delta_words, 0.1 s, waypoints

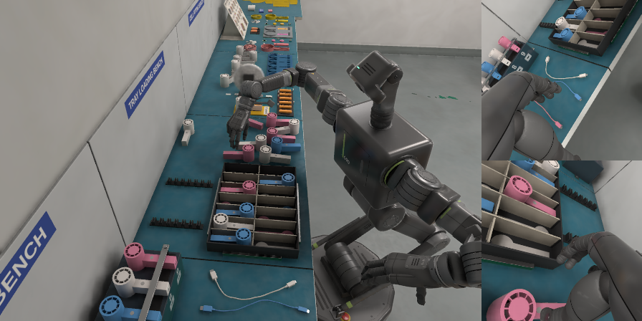R -3 846 1142, -5 100 -4, -47 -6 -88, 62, tips 15 8 125, 23 85 126, 6 85 125, -10 40 66, -21 39 59. L 348 705 405, 0 100 0, 82 0 -57, 96, tips 15 12 123, 21 -106 124, 4 -106 125, -13 -107 122, -28 -104 102. Base. Camera 1736, 0 64 77, 100 0 0

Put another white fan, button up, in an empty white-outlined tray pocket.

R left 70 down 1 away 63 tipnear 2 cw 36 open 1t500500500i500500500m500500500r500500500l500500499 L near 1 tipaway 0 B500500500
